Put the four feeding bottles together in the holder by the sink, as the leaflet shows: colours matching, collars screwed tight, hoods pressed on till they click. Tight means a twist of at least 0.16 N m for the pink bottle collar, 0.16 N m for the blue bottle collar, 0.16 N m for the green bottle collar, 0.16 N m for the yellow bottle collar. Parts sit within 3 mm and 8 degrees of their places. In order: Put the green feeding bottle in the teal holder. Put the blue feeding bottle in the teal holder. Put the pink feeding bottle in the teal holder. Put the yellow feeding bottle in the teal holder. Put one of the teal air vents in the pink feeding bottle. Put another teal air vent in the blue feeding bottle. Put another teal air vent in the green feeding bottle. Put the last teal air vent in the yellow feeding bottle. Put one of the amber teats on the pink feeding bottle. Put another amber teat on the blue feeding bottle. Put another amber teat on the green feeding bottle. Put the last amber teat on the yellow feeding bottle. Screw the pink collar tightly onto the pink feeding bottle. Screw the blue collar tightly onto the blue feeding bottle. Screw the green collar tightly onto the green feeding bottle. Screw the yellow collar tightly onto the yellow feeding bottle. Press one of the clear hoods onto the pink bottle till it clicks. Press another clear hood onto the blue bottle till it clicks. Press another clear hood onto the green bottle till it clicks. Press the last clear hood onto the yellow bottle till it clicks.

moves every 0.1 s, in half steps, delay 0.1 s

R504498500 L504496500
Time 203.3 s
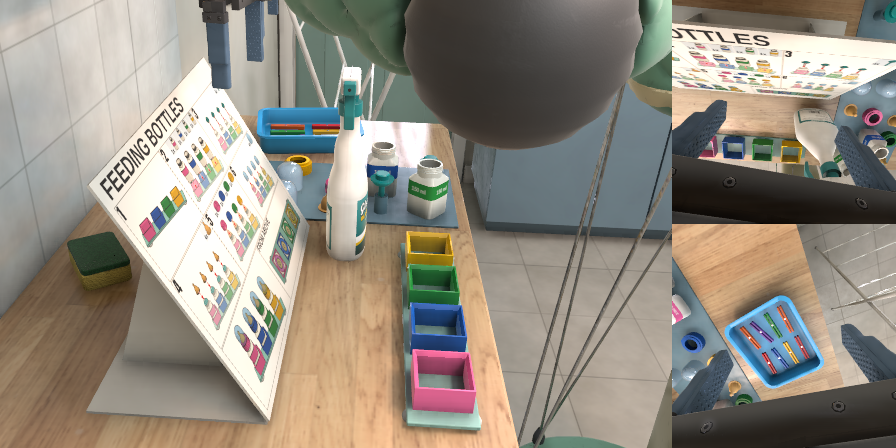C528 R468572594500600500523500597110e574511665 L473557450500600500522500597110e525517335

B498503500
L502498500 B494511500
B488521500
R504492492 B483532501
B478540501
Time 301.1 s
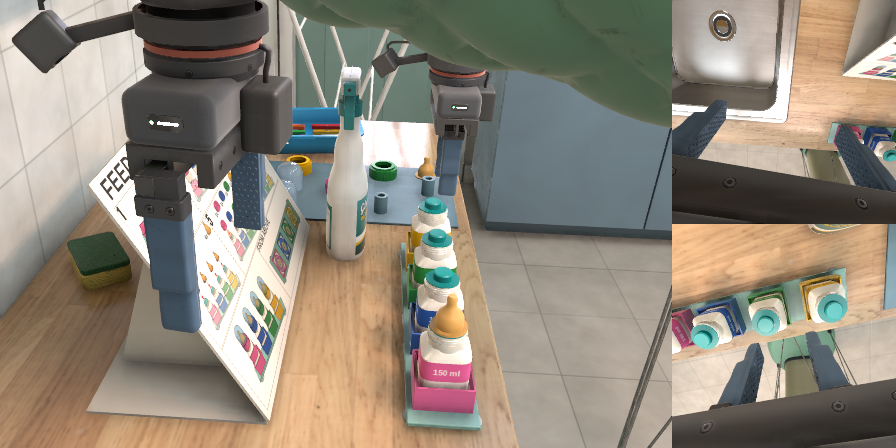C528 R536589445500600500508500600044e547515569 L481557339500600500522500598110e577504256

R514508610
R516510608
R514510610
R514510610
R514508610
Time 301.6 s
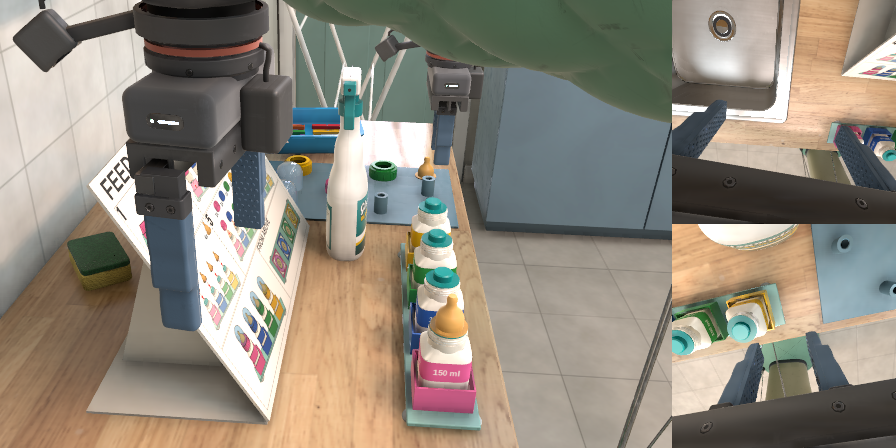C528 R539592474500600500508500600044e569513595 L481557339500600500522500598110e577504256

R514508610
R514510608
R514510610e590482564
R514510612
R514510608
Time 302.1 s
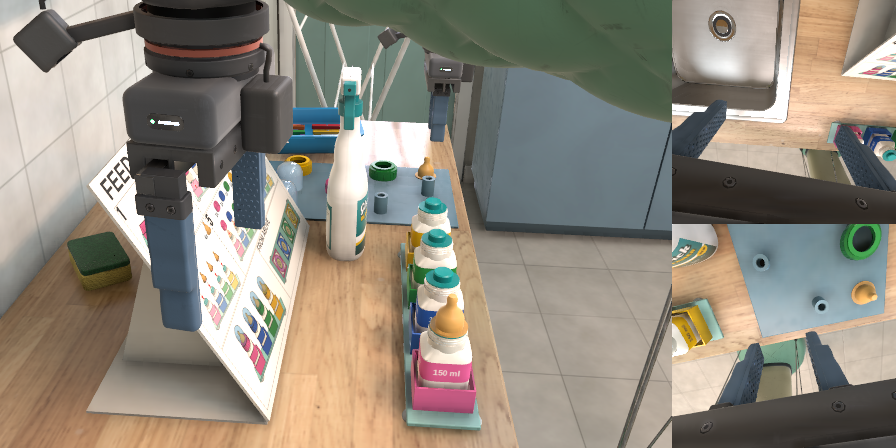C528 R543595507500600500508500600044e595510615 L481557339500600500522500598110e577505256

R516518610
R514528606
R512546592
R510560572e542510514
R506564544
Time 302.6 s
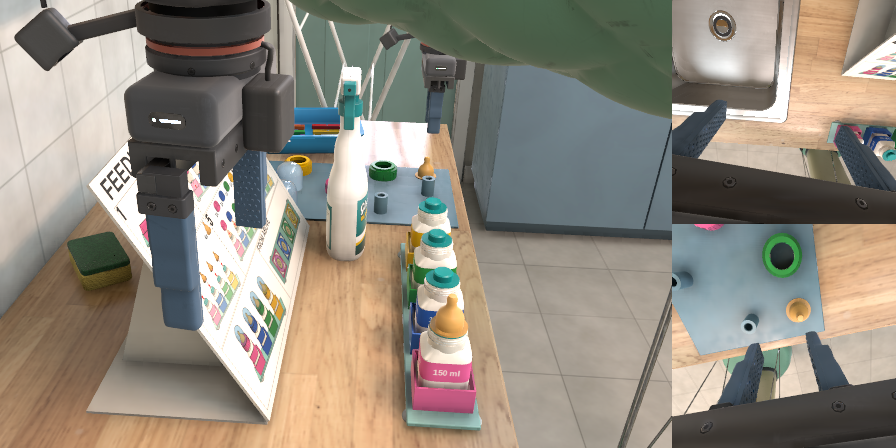C528 R545605529500600500508500600044e618510625 L482557339500600500522500598110e577505256

R504558520
R502534504
hold
hold
hold
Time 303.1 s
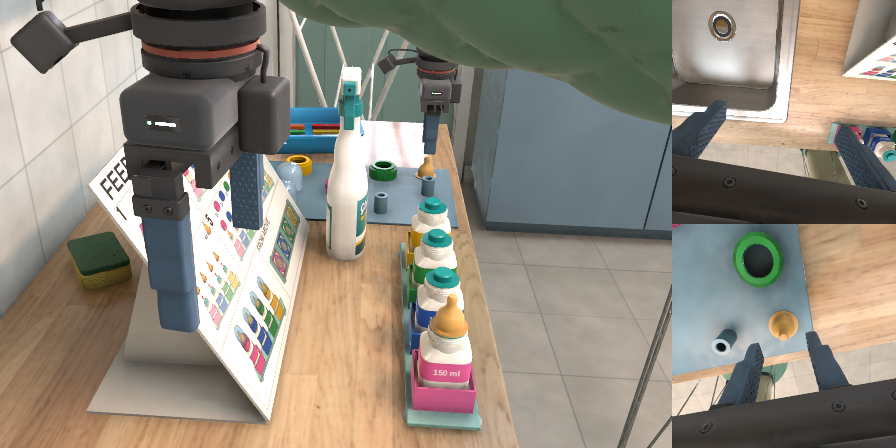C528 R545613532500600500508500600044e619513625 L481557339500600500522500598110e577505256

R502514502
R500532502
R500544502
R502544500
R502536500
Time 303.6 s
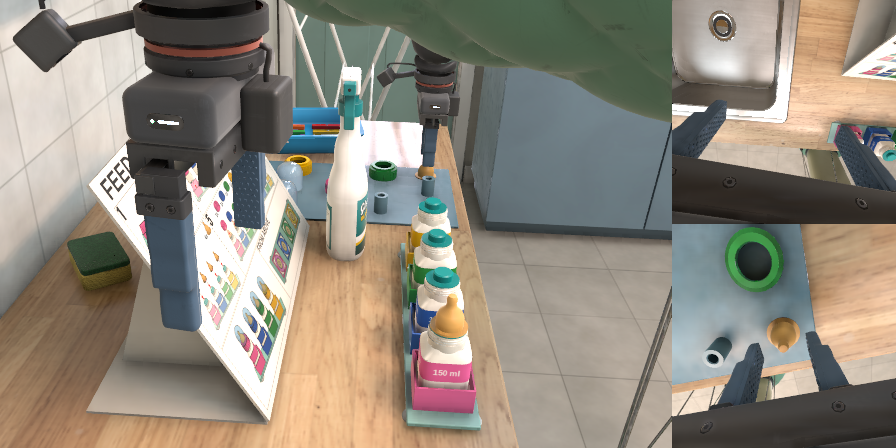C528 R545622532500600500508500600044e617517623 L481557339500600500522500598110e577505256

R502524500
R504514502
hold
hold
R502498500500500500480
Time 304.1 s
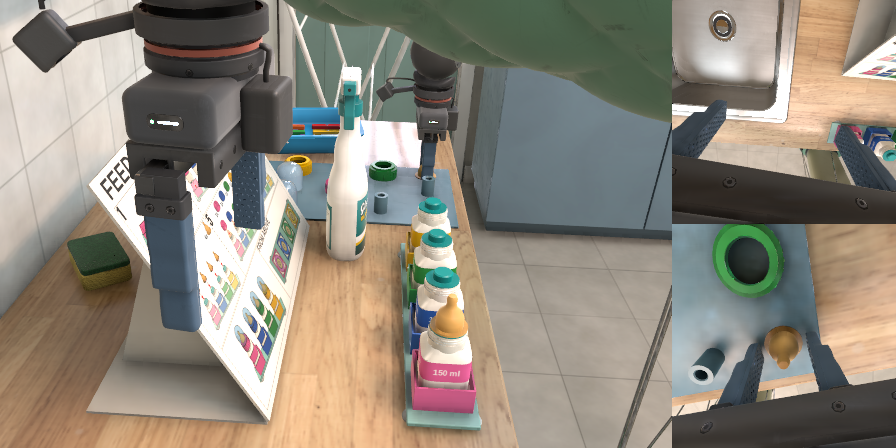C528 R545626532500600500508500600044e616519623 L481557339500600500522500598110e577505256

hold
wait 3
R504498502500500500495
hold
hold
hold
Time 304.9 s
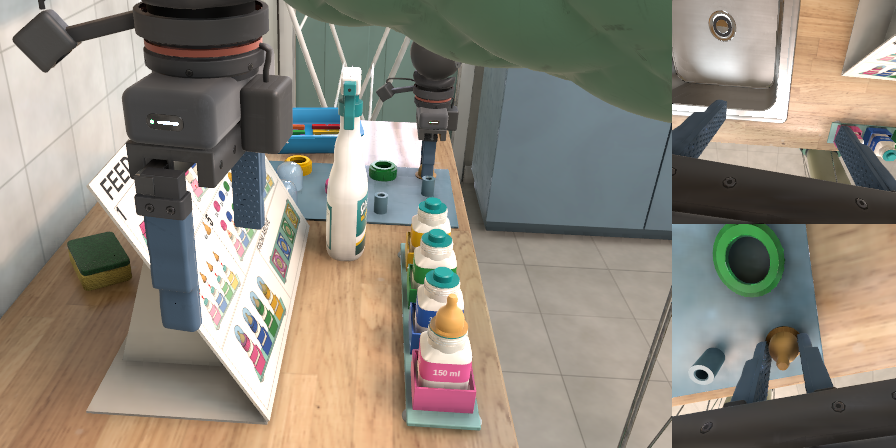C528 R545626532500600500508500600028e616519623 L481557339500600500522500598110e577505256

R502472502e492482500
R502440502e502470506
R502412500e510468508
R502400494e506468506
R500402470e482470498
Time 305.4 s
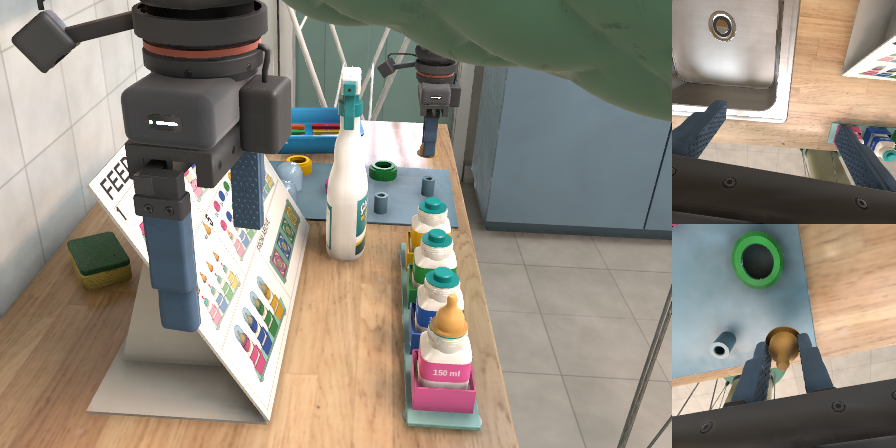C528 R545609531500600500508500600028e619512625 L481557339500600500522500598110e577504256

R496420440e446478484
R490442414e416492470
R488464396e398500460
R490482390
R490488390
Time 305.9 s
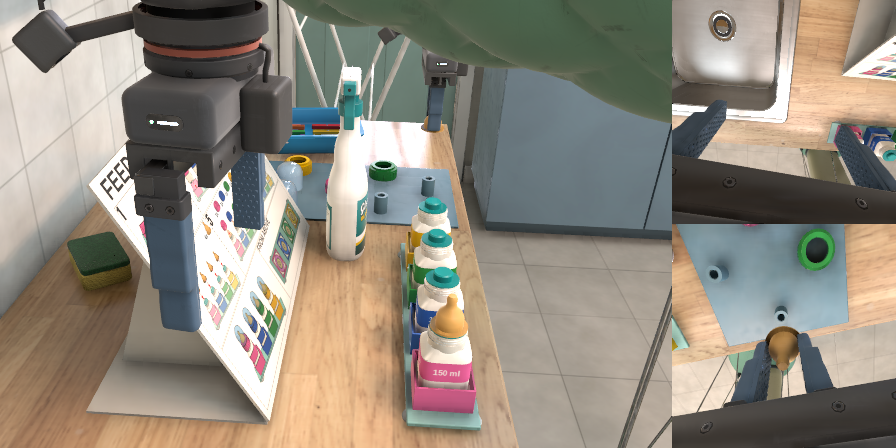C528 R542596508501600501508499600028e599509617 L481557339500600500522500598110e577505256

R492492388
R494494390e394520428
R494494390e396516422
R490492390e400518416
R490492390e406518414
